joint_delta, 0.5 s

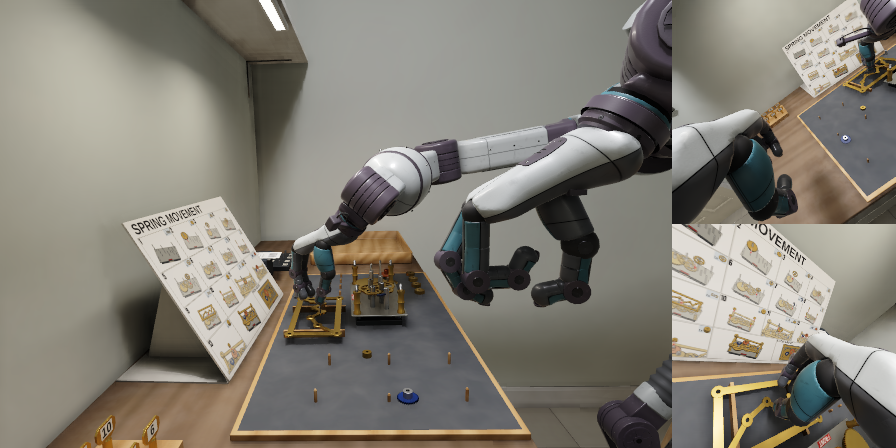R joints 109 13 -92 79 -139 97 -74, 870 31 76, 7 -7 -99, 76 -64 10, 20, tips 21 38 153, 30 78 154, 6 78 154. L joints 144 89 -114 118 75 -59 28, 637 474 210, 0 0 -100, -100 9 0, 19, tips 24 -31 133, 25 -86 135, 8 -54 93. Torso joints 428. Base. Camera 793 851 357, 3 -99 -16, -100 -2 -3

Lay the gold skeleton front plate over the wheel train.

R494500496500496496505500t500500500i500500500m500501500 L500499500500500500500500t500500500i500500500m500500500 B500500500
